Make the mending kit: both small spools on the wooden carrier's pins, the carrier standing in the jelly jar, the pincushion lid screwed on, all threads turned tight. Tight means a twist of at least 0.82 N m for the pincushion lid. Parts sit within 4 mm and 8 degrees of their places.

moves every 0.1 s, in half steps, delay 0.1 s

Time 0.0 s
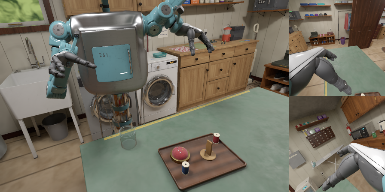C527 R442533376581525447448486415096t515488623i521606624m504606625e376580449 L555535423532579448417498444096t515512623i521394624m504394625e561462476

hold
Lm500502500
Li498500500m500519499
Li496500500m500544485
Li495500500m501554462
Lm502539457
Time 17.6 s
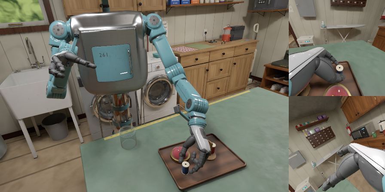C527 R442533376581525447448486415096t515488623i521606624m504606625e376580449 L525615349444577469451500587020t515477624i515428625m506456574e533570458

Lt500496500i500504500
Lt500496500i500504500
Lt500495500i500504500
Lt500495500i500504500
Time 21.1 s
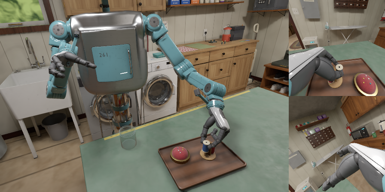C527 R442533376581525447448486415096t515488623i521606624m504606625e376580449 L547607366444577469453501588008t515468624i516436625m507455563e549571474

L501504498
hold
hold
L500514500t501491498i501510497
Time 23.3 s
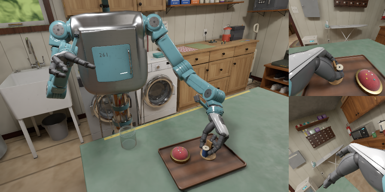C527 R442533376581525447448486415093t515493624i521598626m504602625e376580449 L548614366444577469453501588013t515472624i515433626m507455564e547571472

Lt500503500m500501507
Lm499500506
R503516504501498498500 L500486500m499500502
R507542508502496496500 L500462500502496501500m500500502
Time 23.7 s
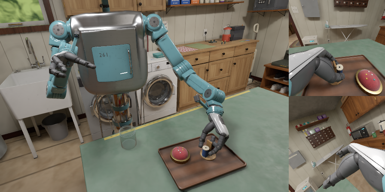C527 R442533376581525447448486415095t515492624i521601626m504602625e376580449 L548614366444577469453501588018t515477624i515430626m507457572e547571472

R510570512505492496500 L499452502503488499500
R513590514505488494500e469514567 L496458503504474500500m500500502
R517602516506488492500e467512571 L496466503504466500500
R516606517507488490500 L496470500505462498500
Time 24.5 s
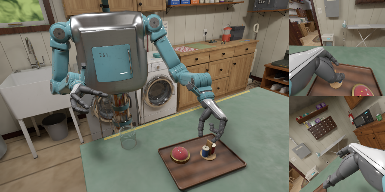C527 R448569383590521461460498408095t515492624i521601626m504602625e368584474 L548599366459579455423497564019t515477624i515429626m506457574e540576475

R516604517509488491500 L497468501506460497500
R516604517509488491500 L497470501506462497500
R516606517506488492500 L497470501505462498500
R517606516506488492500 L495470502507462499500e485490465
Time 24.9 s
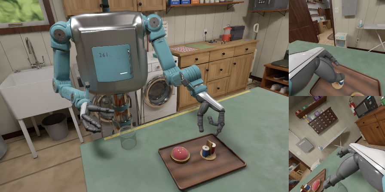C527 R452591387594517471470505405095t515492624i521601626m504602625e368585480 L548592367475582448408496539019t515477624i515429626m506457574e531578470

R515598515508488493500 L497474505508462497500e499484468
R512582511507490495500 L503484508506462497500e505482473
R507556508504494497500 L500498509505462498500e500486475
R504526505501496498500 L501514507505462498500e500486475
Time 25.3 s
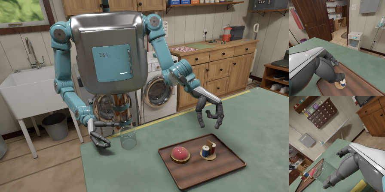C527 R455612390597513480478511403095t515492624i521601626m504602625e371585478 L548587368491584447401496511019t515477624i515429626m506457574e529576463

L499526506507462499500e492488473
R501500498 L500530504507462499500e479488471
L499530502505462498500
R500500500 L499530502505462498500
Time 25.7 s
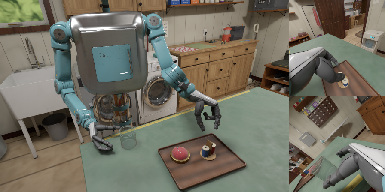C527 R456615391598512481480512403095t515492624i521601626m504602625e372586477 L549592369507586450402497482019t515477624i515429626m506457574e527573458

L499526502505466498500
L498522499505472498500
L498516499504482500500
L498506499503492499500
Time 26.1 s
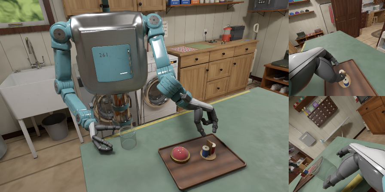C527 R456615391598512481480512403095t515492624i521601626m504602625e372586477 L549597370520588457409499458019t515477624i515429626m506457574e520570451

hold
L500500500
L500502500500500500500
hold
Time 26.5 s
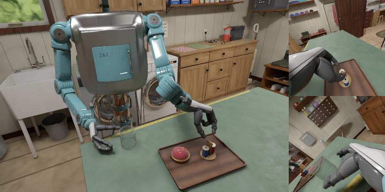C527 R456615391598512481480512403095t515492624i521601626m504602625e372586477 L549598370522588459411500454019t515477624i515429626m506457574e519569450

hold
hold
R522504498 L502516496t500495500i500506500
R545508492 L505530494
R567512488 L506536492t500495500
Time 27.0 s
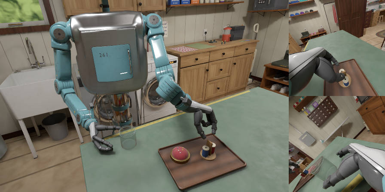C527 R457615391598512481480512403095t515492624i521601626m504602625e374586477 L549600369522588459411500454017t515476624i515431626m506457574e519569450

R578510485 L504532493t500496499i500505499m500500499
R572506488 L500520496t500499500i500501500m500499500
R557502491 L501508498
R538500493
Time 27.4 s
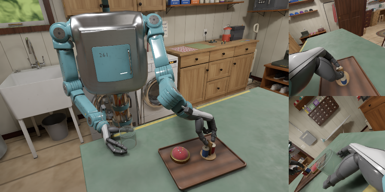C527 R473617388598511482480512403095t515492624i521601626m504602625e388587473 L550606368522588459411500454009t515470624i516437625m506457574e518568449

R525500495
R514500496
R505500498
hold
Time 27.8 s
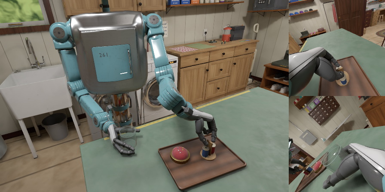C527 R479617387598512481480512403095t515491624i521601626m504602625e394587472 L550606368522588459411500454010t515471624i516436626m506456574e518568449

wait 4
Rt500505500i500498500m500495500 Lt500495500i500506500
Ri500498500
Rt500505500i500504499m500495500 Lt500495500i500506500
Rt500504500m500495500 Lt500495500i501506500
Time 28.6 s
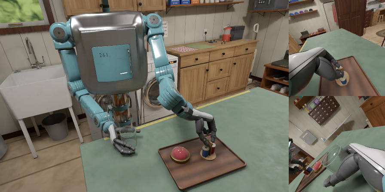C527 R479617387598512481480512403087t515496624i521597627m504599625e394587472 L550606368522588459411500454005t515468624i516440626m506456574e518568449

Rt500505500m500495500 Lt500496500i501506500
Rt500505500m500495500 Lt500495500i501507499
Rt500505500m500495500 Lt500499500i500503499
Rt500505500m500495500 Lt500496498i501506498m500500499
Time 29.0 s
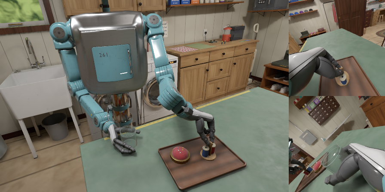C527 R479617387598512481480512403082t515501624i521603625m504593625e394587472 L550606368522588459411500454000t515464625i516445626m506456574e518568449

Rt500505500m500495500 Lt500494498i501506498m500500497
Rt500505500m500495500 Lt500493498i501507498
Rt500499500m500495500 Lm500500497
R501500498m500495500 Lt501494498m500500497
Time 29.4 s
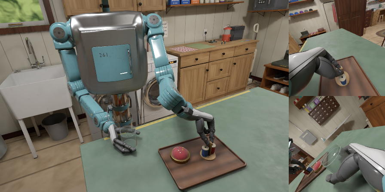C527 R479617387598512481480512403073t515507624i521603625m504586625e394587472 L550606368522588459411500454000t515463624i516446626m506456572e518568449

Rm500495500 Lm500500497
Rm500495500
Rm500495500 Lm500500497
Rm500495500
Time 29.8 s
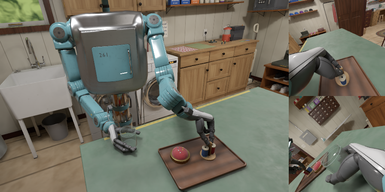C527 R479617387598512481480512403072t515505624i521603625m504580625e394587471 L550606368522588459411500454000t515463624i516447626m506456568e518568449

Rm500495500
Rm500495500
Rm500495500
Rm500495500
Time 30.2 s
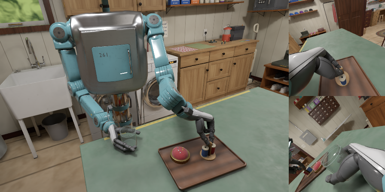C527 R479617387598512481480512403069t515504624i521603625m504574625e394587471 L550606368522588459411500454000t515463624i516447626m506456566e518568449

Rm500495500
Rm500495500
Rt500506500i500497501m500498499
Rt501520499i500488503m500495498
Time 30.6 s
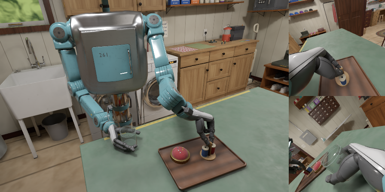C527 R479617387598512481480512403066t515504624i521603625m504568626e394587471 L550606368522588459411500454000t515463624i516447626m506456566e518568449

Rt502532496i499480504m500491496
Rt502530495i499480503m500488495
Rt501528494i499482501m500482494 L498492499500504500500
R500500500502500501500i500480500 L497476501500512500500
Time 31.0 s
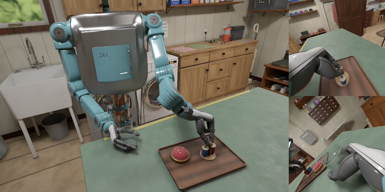C527 R479617387598512481480512403048t516517623i521593628m504567625e394587471 L550606368521588458411500455000t515463624i516447626m506456566e518568449

Ri500484499m501483494 L494466503500522500500
Ri500492499m501482493 L486468506500530500500
L478474507500536500500
L474478507500538500500e528520537
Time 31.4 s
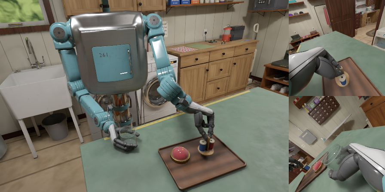C527 R479617387598512482480512403039t516520623i521582627m504567625e394587471 L548600369514588455404500471000t515463624i516447626m506456566e521571453

L473482508500538500500e536514535
L471484507499538502500e537510533
L471486507499538502500
L470486509500538500500
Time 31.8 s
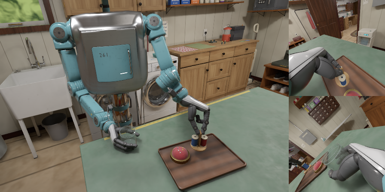C527 R479617387598512482480512403039t517520623i521582627m504567625e394587471 L541596370500588453400500499000t515463624i516447626m506456566e528575461

R498502499t499523495i500496500m501481492 L469486508500538500500
L469488507500538500500
L471488507500538500500
L471490507500538500500
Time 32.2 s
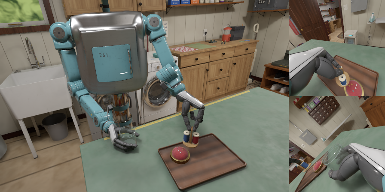C527 R479617387598512482480512403039t516520623i521582627m505567625e394587471 L534593372488588455404501528000t515463624i516447626m506456566e533576467

R500502500 L469490507499538502500
L469490508501538503500e530492516
L469490508502538501500e531490514
L469490507500538500500e527490512
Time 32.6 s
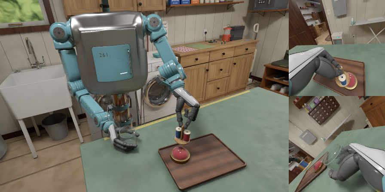C527 R479617387598512482480512403039t516520623i521582627m505567625e394587471 L527591374475588460415500553000t515463624i516447626m506456566e538576471

L468490506500536500500e526492511
L468492506500538500500
L468492506499538502500
L469492507499538502500t502494498i501506498
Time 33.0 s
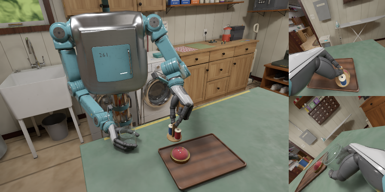C527 R479617387598512481480512403039t516520623i521582627m505567625e394587471 L519589376465589469434500575000t515463624i516447626m506456566e544574473

L468492506500538500500
Rt499522496 L468492506500538500500
L468492506502538501500
L467492507502538501500
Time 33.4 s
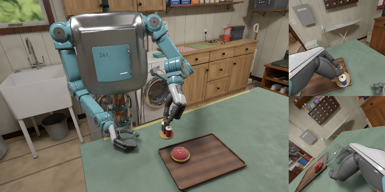C527 R479617387598512481480512403039t516520623i521582627m505567625e394587471 L512587378458589480457500590000t516463624i516447626m506456566e548571474

L468492506499538502500
L468494506499538502500
L465494506500538500500
L466494505500538500500
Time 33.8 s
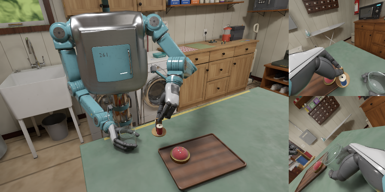C527 R479617387597512481480512403039t515520623i521582627m505567625e394587471 L505586380454588492484500599000t516463624i516447626m506456566e551568471

L466494505500538500500
L466494505500536500500
L465494506502536501500
L465496506502538501500
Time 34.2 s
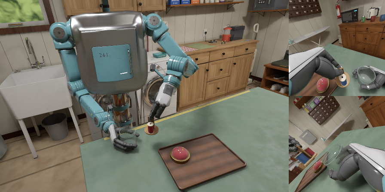C527 R479617387597512481480512403039t515520623i521582627m505567625e394587472 L497585381454589505512500599000t516463624i516447626m506456566e552565467

L463496505500538500500
L463496505499538502500
L465496506500538500500
L465496506500538500500
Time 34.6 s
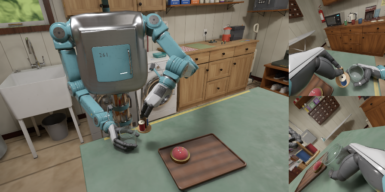C527 R479617387597512481480512403039t515520623i521582627m505567625e394587472 L490584383457588518540500592000t516463624i516447626m506456566e549563460

L463498505500538500500
L463498505500538500500
L462498507500538500500
L462500507500536500500
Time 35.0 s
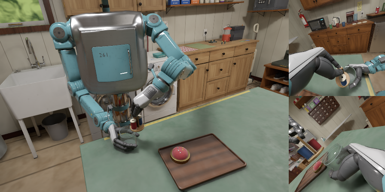C527 R479617387597512481480512403039t515520623i521582627m505567625e394587472 L482583385464588530564500577000t516463624i516447626m506456566e544560453

L463502505502536501500
L463504505502538501500
L468506506500534500500
L475510505498528499500
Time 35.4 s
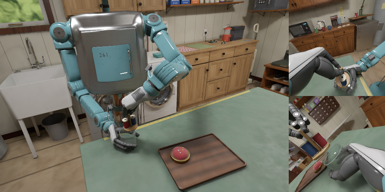C527 R479617387597512481480512403039t515520623i521582627m505567625e394587472 L474584387473588539583500556000t516463624i516447626m506456566e537557445

L485510503500518500500
L493506501500508500500
hold
hold
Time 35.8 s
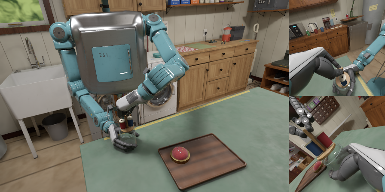C527 R479617387597512481480512403039t515520623i521582627m505567625e394587472 L472585388478588541588500547000t516463624i516447626m506456566e532556441

L500500500500500500500
hold
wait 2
L505502496499494506500
L505504494496490512500
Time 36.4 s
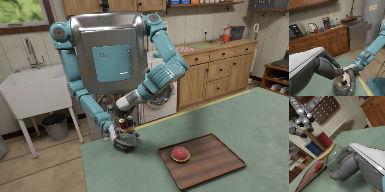C527 R479617387598512481480512403039t515520623i521582627m505567625e394587471 L472585388477588541588501547000t516463624i516447626m506456566e532556441

R500502500 L505508496497492510500
Rt500522497i501496501m500480492 L503510499
L501512498
L500514500
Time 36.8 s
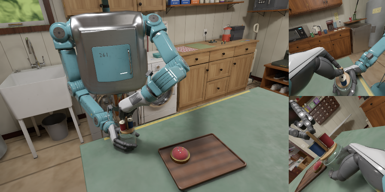C527 R479617387598512481480512403041t515519623i521583627m505567625e394587471 L472587387471587539586506551000t516463624i516447626m506456566e533558444

L500512500
hold
hold
L498500499
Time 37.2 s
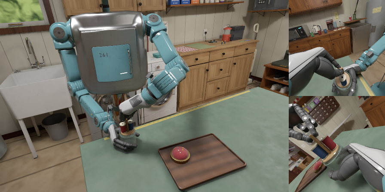C527 R479617387598512481480512403042t515519623i522583627m505567625e394587471 L472589387471587539586506551000t516463624i516447626m506456566e533559444

hold
L500500500
hold
hold
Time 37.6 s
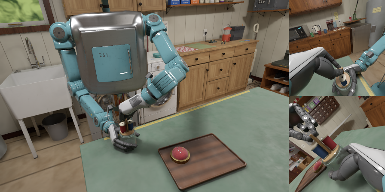C527 R479617387598512482480512403042t515519623i522583627m505567625e394587471 L472589387471587539586506551000t516463624i516447626m506456566e533559444

L500528500500498500500
L500556500500496500500
L500568500
L500564500
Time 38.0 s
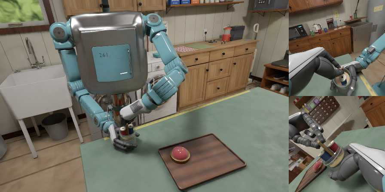C527 R479617387598512481480512403042t515519623i522583627m505567625e394587471 L472597387470587538585506552000t516463624i516447626m506456566e532561446

L500550500
Rt501524495i500495500m500481492 L499532502
L500516500
hold
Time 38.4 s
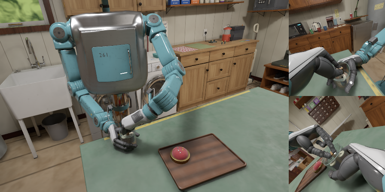C527 R479617387598512481480512403041t515519623i522583627m505567625e394587471 L472606387470587538585506552000t516463624i516447626m506456566e529563447

Rt501522496
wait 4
Lt500497499i500503499
Lt501500500i500501500
Lt500501500i500499500
Lt500502500i500499500
Lt500502500i500498500
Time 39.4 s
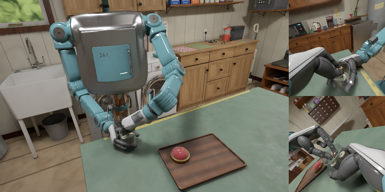C527 R479617387598512482480512403040t516520623i522583627m505567625e394587471 L472606387470587538585506552000t516465624i516446626m506456566e529563447

Lt500503500i500497500
Lt500503500i499496500
Lt500501500i499494499m500501503
Lt500499500m500501505
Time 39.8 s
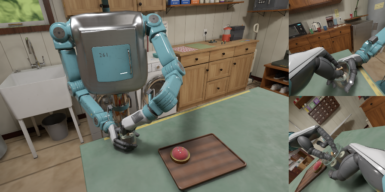C527 R479617387598512482480512403040t516520623i522583627m505567625e394587471 L472606387470587538585506552003t515468624i516443626m506456566e529563447

Li500497500
L500486500
L503458499500498500500m500500502
L523452492497492494500m500500502
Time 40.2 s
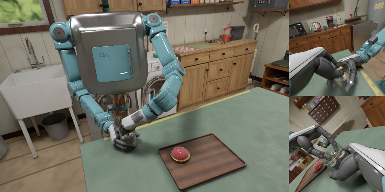C527 R479617387598512481480512403040t516520623i522583627m505567625e394587471 L472605387470587538585506552004t516467624i516439626m506457571e530563447

L554474479491480486500i500501500m500500502
L576496472489472483500m500499502
L583506471488470480500t500501500
L582508469488470480500
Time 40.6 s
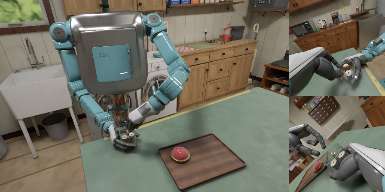C527 R479617387598512482480512403040t516520623i522583627m505567625e394587471 L482599383473592530578502563004t516467624i516439626m506457573e537562449

L582512469488470480500
L582514469486470479500
L581514470486470479500
L581514470486470479500
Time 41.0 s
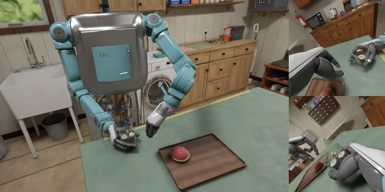C527 R479617387598512482480512403040t516520623i522583627m505567625e394587471 L500602376483597516562498578005t515468624i516439626m506456574e545561454

L579518469488470480500
L572520470487472482500
L562520476489476483500
L541516486493484487500
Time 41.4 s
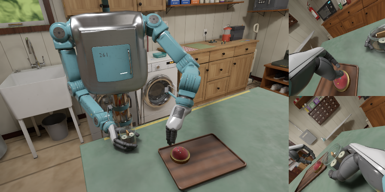C527 R479617387598512482480512403040t516520623i522583627m505567625e394587471 L518605369495600504543499590005t515468624i516439626m506456574e549560457

L517510493497492494500
L504504497
hold
L500500500
